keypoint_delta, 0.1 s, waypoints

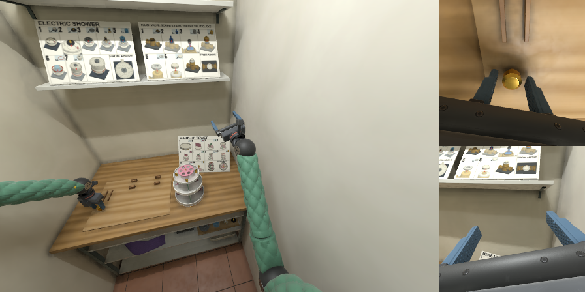R 24 321 667, -41 -24 88, 90 -26 34, 110. L -753 858 513, 0 100 0, 100 0 -4, 46. Base. Camera 1715, 0 59 81, 100 0 0

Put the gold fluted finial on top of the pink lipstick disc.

R500499499 L500507500500500500500500500 B500500500
